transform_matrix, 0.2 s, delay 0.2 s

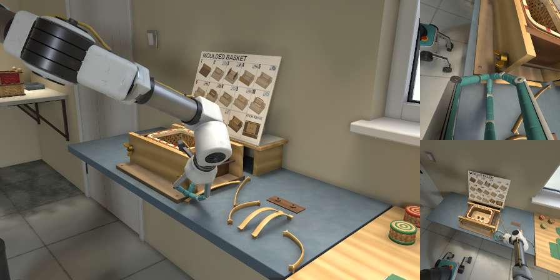R 451 -502 29, 33 61 -72, 88 -48 0, 0, tips 0 -7 199, 5 1 200, -4 1 199. Base. Camera -231 -1215 483, 70 65 -28, 68 -73 0
matrix: 0.346 0.877 0.333 0.451 0.630 -0.480 0.610 -0.502 0.695 -0.002 -0.719 0.029; gripper: 0.000; thumb: 0.000 -0.007 0.199; index: 0.005 0.001 0.200; middle: -0.004 0.001 0.199
base: 0.000 0.000 0.000

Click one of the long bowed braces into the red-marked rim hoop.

matrix: 0.347 0.877 0.331 0.450 0.629 -0.480 0.612 -0.520 0.696 -0.004 -0.718 0.025; thumb: 0.000 -0.002 0.198; index: 0.000 -0.002 0.197; middle: 0.001 -0.002 0.197
base: 0.000 0.000 0.001
